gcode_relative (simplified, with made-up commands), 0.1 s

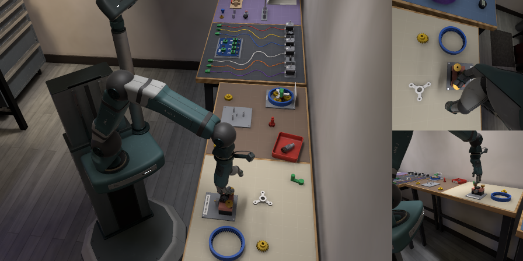R 471 312 99, -10 60 -79, 15 -78 -61, 47, tips 15 17 124, 23 78 125, 8 79 125. Base. Camera 1146 -164 1117, -65 33 -68, 49 87 -5

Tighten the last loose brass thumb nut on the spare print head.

G91 G1 X2.7 Y-0.2 Z0.0 A0.0 B-0.2 C-6.6 S62.2
M100 (base) -0.1 0.0 0.0
